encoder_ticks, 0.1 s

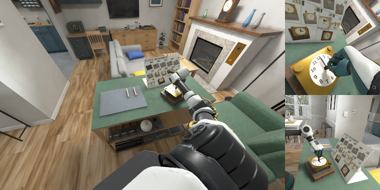R joints 18 52 65 21 -66 49, 423 -705 128, 1 -1 -100, 45 -89 1, 0, tips 16 44 123, 24 51 125, 6 46 124, -10 41 60, -22 40 55. Torso joints 444. Base. Head -35 46. Camera 55 -51 698, 57 -40 -72, -58 -81 0
2255,2642,2792,2289,1297,2609,0,16,44,123,24,51,125,6,46,124,-10,41,60,-22,40,55,444,0,0,2048,1645,2570

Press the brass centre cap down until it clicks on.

2248,2655,2814,2303,1277,2615,17,15,24,125,25,68,126,7,68,126,-10,41,62,-21,39,59,444,0,0,2048,1645,2570
